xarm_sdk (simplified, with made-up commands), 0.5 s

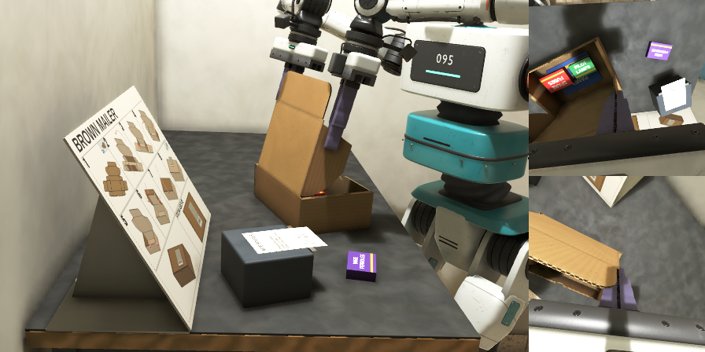R 484 -147 1035, 25 -3 -97, 15 -99 7, 2. L 517 84 1034, 26 -4 -97, 41 91 7, 2. Camera 1147 878 1282, -50 -81 -30, -86 51 4
right.set_servo_cartesian([484.2, -146.7, 1034.8, 175.7, -14.1, 9.6])
right.set_gripper_position(13)
left.set_servo_cartesian([517.3, 84.3, 1033.7, 175.7, 14.3, 155.0])
left.set_gripper_position(13)

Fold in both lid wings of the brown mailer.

right.set_servo_cartesian([471.3, -112.6, 995.0, 184.0, -43.1, -8.1])
right.set_gripper_position(2)
left.set_servo_cartesian([478.5, 102.8, 994.6, 184.1, 42.7, 184.8])
left.set_gripper_position(0)
